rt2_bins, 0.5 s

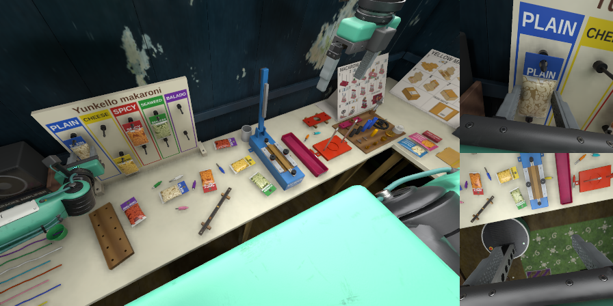R 395 -442 518, 0 0 -100, 1 -100 0, 110. L 709 246 249, 98 3 -17, 3 -100 0, 48. Base. Camera 136 -22 748, 57 -28 -78, -43 -90 1

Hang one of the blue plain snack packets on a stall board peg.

0 128 128 128 128 128 128 0 128 128 128 128 128 128 87 128 128 128
